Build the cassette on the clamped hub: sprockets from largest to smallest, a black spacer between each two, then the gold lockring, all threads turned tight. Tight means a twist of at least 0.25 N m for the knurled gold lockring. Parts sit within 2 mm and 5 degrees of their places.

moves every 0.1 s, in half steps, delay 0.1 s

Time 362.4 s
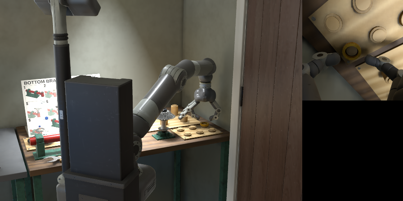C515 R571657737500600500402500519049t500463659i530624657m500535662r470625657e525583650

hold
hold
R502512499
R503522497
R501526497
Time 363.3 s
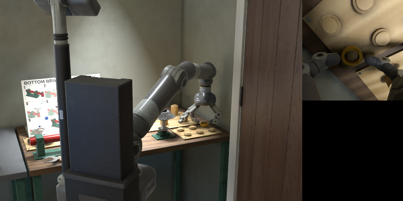C515 R572663737500600500402500519049t500463659i530624657m500535662r470625657e526584650

hold
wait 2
Rt500505498m500495498
hold
Rt500504499m500496499
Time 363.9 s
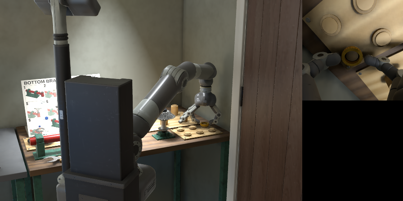C515 R572663737499600500402499519045t500465659i530624657m500533661r470625657e526584650

Rm500495500
Rt500503500m500499500
Rt500505499i500498502m500497499r500498502
Rt500507498i500494505m500493497r500493506
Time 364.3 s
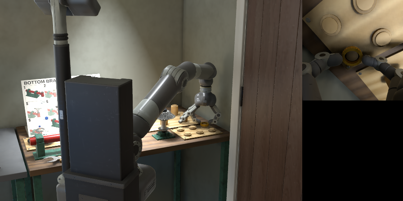C515 R572663737499600500402499519038t500468658i530624657m500529660r470625657e526584650

Rt500509497i500493506m500488495
Rt500508497i500492506r500492506
Ri500492506r500492506
Ri500492506r500492506
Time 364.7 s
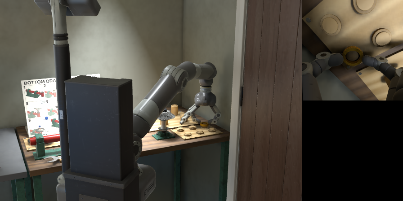C515 R572662737499600500402499519037t500469658i530616664m500529660r470616664e526584650

Ri500492505r500492505
Ri500492505r500492505
R500492500i500492505r500492505
R500476500i500492505r500492505
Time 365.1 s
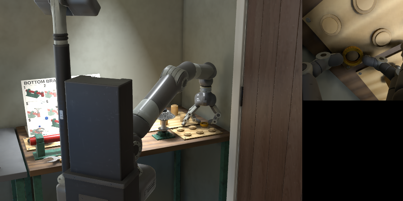C515 R572662737499600500402499519037t500469658i530606671m500529660r470606670e526584650

R495462498
R487456491
R472452482
R455444474
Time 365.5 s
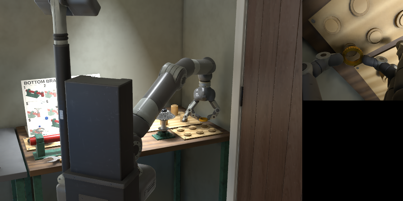C515 R570654736500600500402499519037t500469658i530600675m500529660r470600675e525581649

R441436467498498501500
R435432463498496501500
R434430462500488500500
R434430462500480500500
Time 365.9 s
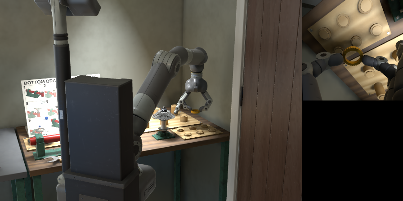C515 R557641729500600500401500517037t500469658i530599675m500529660r470600675e518566640

R432434460498474501500
R427444458498472501500
R420458455498472501500
R415472453498472501500
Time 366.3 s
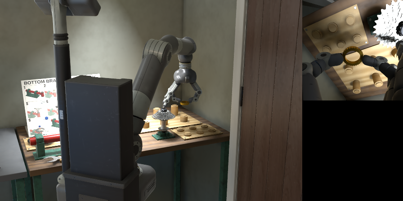C515 R541627719500600501400500497037t500469658i530599675m500529660r470600675e508553628

R415482453498472501500
R417484452498474501500
R428490458498478501500
R445498470499482503500
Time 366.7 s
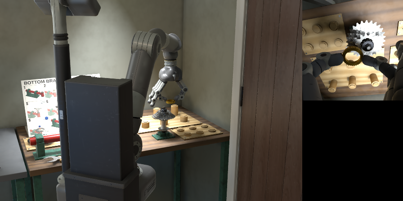C515 R523623709501600501403501477037t500469658i530599675m500529660r470600675e498544615

R468510482499488503500
R485520491
R495526498
R500526500498500501500
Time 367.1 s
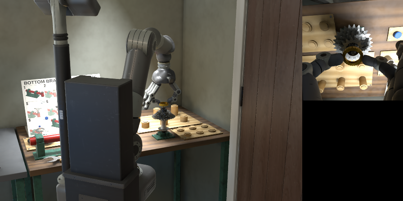C515 R517626705500600500405500470037t500469658i530599675m500529660r470600675e493541611

R499520498
hold
hold
hold
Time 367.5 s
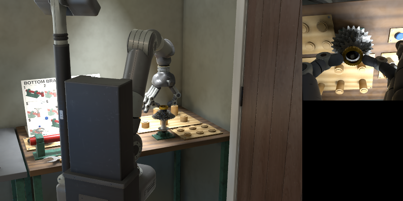C515 R517629705500600499405499470037t500469658i530599675m500529660r470600675e494542611

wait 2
R503502501
R503506501
R501508502
R500508500
R500510500
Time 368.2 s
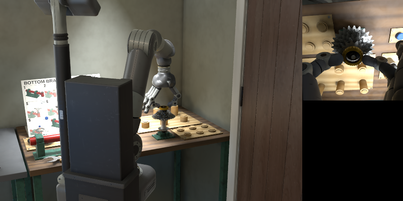C515 R517631706500600499404499470037t500469658i530599675m500529660r470600675e494542612

R500510500
R500506500
Rt500508496m500489496r500499500
hold
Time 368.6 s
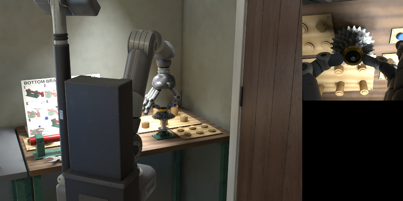C515 R517632706500600500405499470037t500469658i530599675m500530660r470599675e494542612

hold
R500502500500516500500r500497501
R500502500500538500500
R500502500500566500500
R500502500500588500500
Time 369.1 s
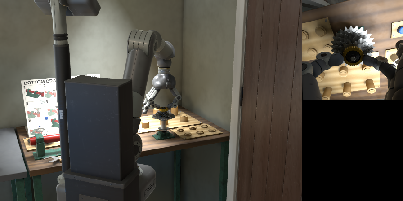C515 R517632706499600500401499490037t500469658i530599675m500530660r470596676e494542612

R500502500499598498500
R498502501499602498500
R498502501500602500500
R500502500500600500500
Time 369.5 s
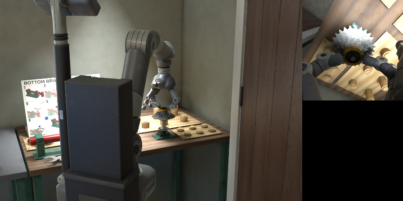C515 R517632705500600500420500560037t500469658i530599675m500530660r470596676e492542612

R500502500500600500500
R501502502500600500500
R501502502500600500500
R501502502500600500500
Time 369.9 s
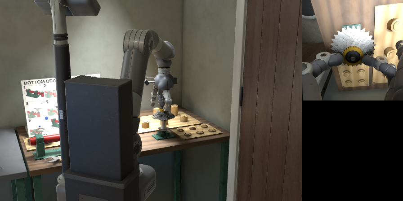C515 R517632705499600500483500599037t500469658i530599675m500530660r470596676e490541613

R501502502500600500500
R501502502500600500500
R501502502500600500500
R503502501499598498500e501502502
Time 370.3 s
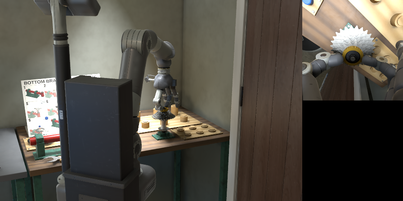C515 R517632705500600501556500583037t500469658i530599675m500529660r470596676e489541613

R503502501499600498500
R503502501500600500500
R503502501500600500500
R503502501500600500500
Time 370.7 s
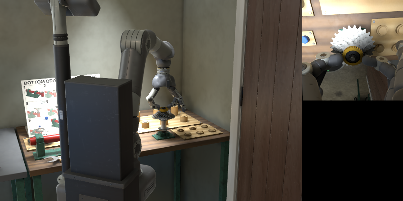C515 R517632705500600500597500523037t500469658i530599675m500529660r470596676e488541613

R504502500500602500500
R504502500500600500500
R504502500500600500500
R504500500500600500500
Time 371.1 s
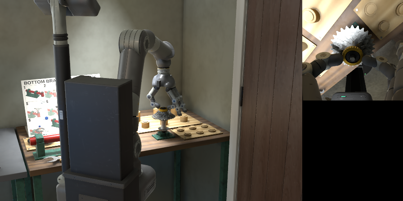C515 R516632705500600500586500449037t500469658i530599675m500529660r470596676e486541614

R504500498500600500500
R504502498499600498500
R504500498499600498500
R504500498500600500500
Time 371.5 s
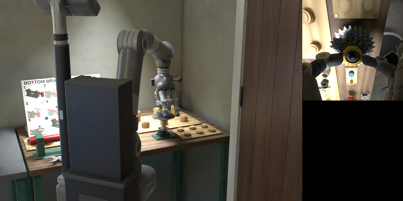C515 R516632705500600500528500404037t500469658i530599675m500529660r470596676e485541614

R504500498500600500500
R504500498500586500500
R504500498500566500500
R501500497500540500500
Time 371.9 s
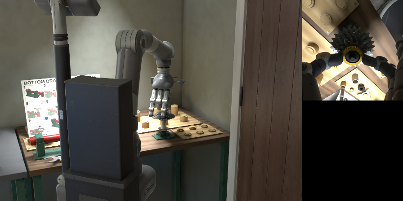C515 R516632705500600500461500408037t500469658i530599675m500529660r470596676e483542615

R501500497500516500500
hold
hold
R500500500m500490497r500499500
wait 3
R501500497t500506497m500493498
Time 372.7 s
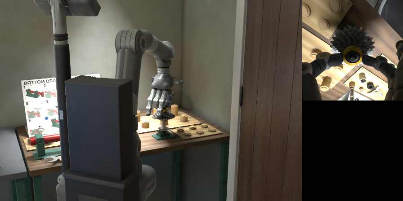C515 R517632705500600500450499413037t500469658i530599675m500529660r470595676e483542615

R501500497500496500500t500502499m500497499
R501502497500486500500t500499500m500501500
R501502497500472500500t500498500m500503500
R501500497500444500500t500496500m500504500
R502500499500416500500t500497500
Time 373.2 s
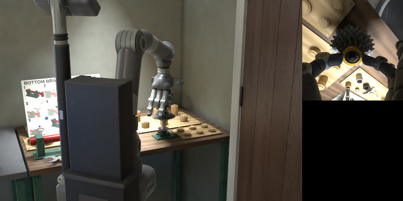C515 R517632705500600499460499408039t500468658i530599675m500530660r470595676e483542615

R502500499502404499500i500505497r500505498
R503500501502402499500i500514491r500515492
R500498500500400500500i500515491r500517491
R500500500500402500500i500515490r500516490
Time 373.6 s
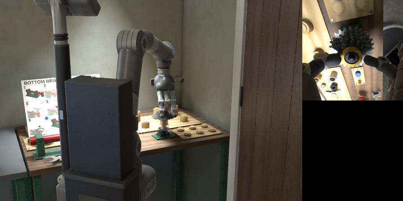C515 R517632705500600500527500404044t500465658i530605672m500533660r470601673e484541614

R501500502500402500500i500512490r500514490
R500500500500402500500i500509493r500512491
R500500500500402500500i500506495r500508493
R500500500500402500500
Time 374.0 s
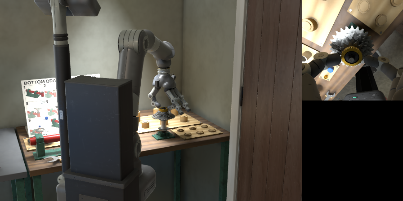C515 R517632705501600500586500449045t500465658i530621660m500533660r470620661e486541614

R500500500500402500500i500501499r500501499
R501500502500402500500r500503497
R500500500500402500500r500503497
R500500500500402500500i500503498r500505496
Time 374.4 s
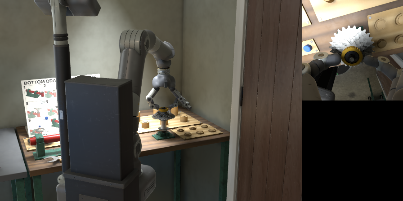C515 R517632705501600501598499522045t500465658i530623659m500533660r470621660e487541613

R500500500500402500500r500503497
R498498501498402501500i500502498
R500500500498402501500r500505496
R500500500500402500500r500503497
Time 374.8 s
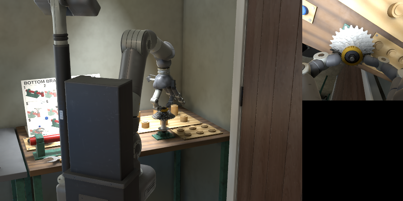C515 R517632705500600500556500583045t500465658i530625657m500533660r470620661e488542613

R500500500502402499500
R500498500500404500500r500505496
R500500500500404500500r500505496
R500500500500402500500
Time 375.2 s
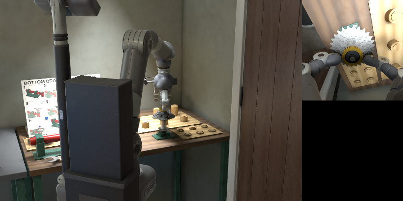C515 R517632705500600500484500599045t500465658i530625657m500533660r470620661e490542613

R499500498500400500500
R500500500500402500500
R500500500500402500500
R500500500500402500500
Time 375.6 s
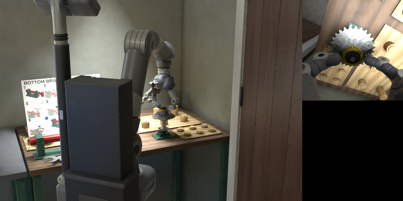C515 R517632705499600500421499561045t500465658i530625657m500533660r470624657e491542612

R499500498500402500500
R500500500500402500500
R500500500500404500500
R500500500500416500500
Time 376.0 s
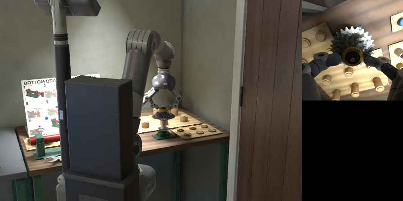C515 R517632705499600500401499490045t500465658i530625657m500533660r470624657e493542612

R500500500500434500500
R500500500500460500500
R500500500500484500500
hold
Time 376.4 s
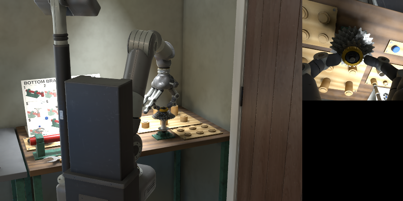C515 R517632705499600500418499443045t500465658i530625657m500533660r470624657e494542612

hold
Rt500503500m500499500
R500500500500504500500t500507500m500495500
R500500500500508500500
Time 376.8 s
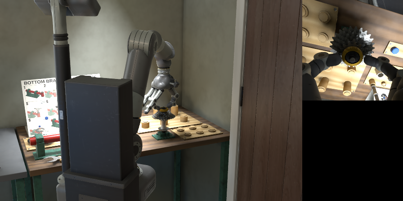C515 R517632705499600500419499442043t500466658i530625657m500533660r470624657e494542612

R500500500500522500500t500505500m500495500
R499500498500538500500t500500499m500498499
R499500498500564500500t500503498i500496503m500494498r500498502
R499502498500586500500t500505497i500493506m500491496r500494505
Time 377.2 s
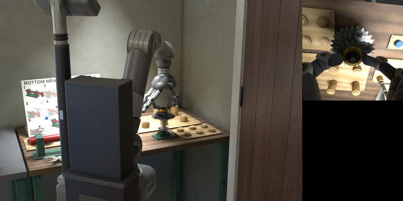C515 R517632705499600500408499462037t500469658i530625657m500529660r470624657e494542612

R498500501500596500500t500506497i500493506m500490496r500492507
R498500501500598500500t500507497i500492506r500492506
R501500502500596500500i500492506r500492506
R501500502500596500500i500492506r500492506
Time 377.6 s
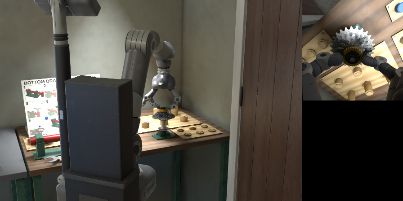C515 R516632705500600500406500533036t500469658i530615664m500528659r470615665e492542612

R501500502500598500500i500492505r500492505
R501500502500596500500i500492505r500492505
R503500501500596500500i500492505
R503500501500596500500i500492505r500494503
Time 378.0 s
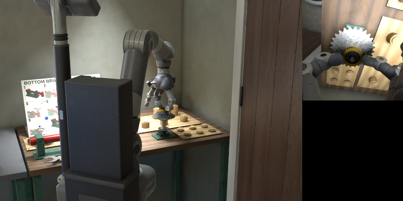C515 R516632705500600500453500588036t500469658i530606671m500528659r470606671e490542613

R503500501500598500500
R503500501500598500500r500495502e500500500
R503500501500598500500r500495502
R504500498500596500500r500495502
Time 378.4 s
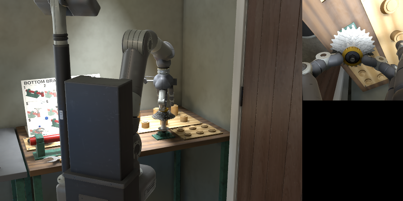C515 R516632705500600500525500597036t500469658i530599675m500528659r470599674e489542613

R504500498500596500500
R504502498500596500500
R504502498500598500500
R504502498500598500500
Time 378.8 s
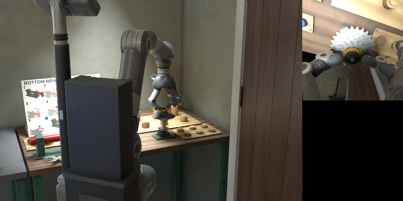C515 R517632706500600500584500555036t500469658i530599675m500528659r470596676e488542613

R503502497500596500500
R503502497499596498500
R503502497499598498500
R503502497500598500500
